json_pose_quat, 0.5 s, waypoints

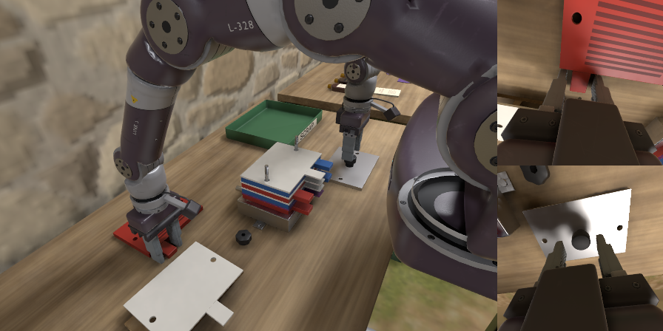R 294 -256 878, -1 0 -100, 1 -100 0, 50. L 520 224 832, -1 0 -100, 0 -100 0, 41. Base. Camera 109 478 1324, 49 -67 -56, -83 -55 -6
{"right": {"position": [0.294, -0.256, 0.878], "rotation": [0.001, -1.000, -0.004, 0.006], "gripper": 0.050}, "left": {"position": [0.520, 0.224, 0.832], "rotation": [0.001, -1.000, -0.001, 0.004], "gripper": 0.041}, "base": [0.000, 0.000, 0.000]}

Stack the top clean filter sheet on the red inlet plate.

{"right": {"position": [0.295, -0.256, 0.878]}, "left": {"position": [0.520, 0.224, 0.859], "rotation": [0.001, -1.000, -0.001, 0.002]}}
